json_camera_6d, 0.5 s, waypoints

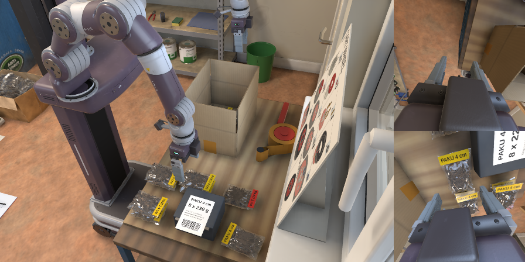R -31 108 1018, 6 72 69, -41 65 -64, 93. L 178 -346 1309, 12 74 67, -36 66 -66, 60. Base. Camera 896, -6 -72 -69
{"right": {"position": [-0.031, 0.108, 1.018], "rotation": [0.909, 0.244, -0.337, -0.411, 0.652, -0.637], "gripper": 0.093}, "left": {"position": [0.178, -0.346, 1.309], "rotation": [0.924, 0.160, -0.347, -0.362, 0.659, -0.660], "gripper": 0.060}, "base": [0.000, 0.000, 0.000]}

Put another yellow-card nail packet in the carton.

{"right": {"position": [-0.026, 0.154, 1.059], "rotation": [0.916, 0.233, -0.325, -0.395, 0.656, -0.643], "gripper": 0.093}, "left": {"position": [0.179, -0.345, 1.309], "rotation": [0.924, 0.162, -0.345, -0.362, 0.659, -0.659], "gripper": 0.060}, "base": [0.000, 0.000, 0.000]}
